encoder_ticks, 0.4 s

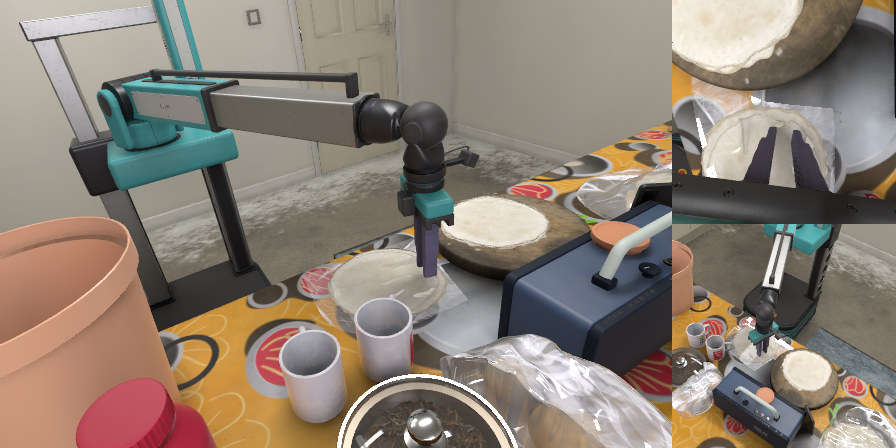R joints -25 89 358 0 -89 -48, 848 367 788, 0 1 -100, 95 -30 0, 23. Torso joints 552. Camera 1330 -21 1246, -79 35 -50, 47 87 -12
1768,3060,358,2053,1037,1505,23,552

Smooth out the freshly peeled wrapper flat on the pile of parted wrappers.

1768,3055,358,2052,1043,1660,23,552
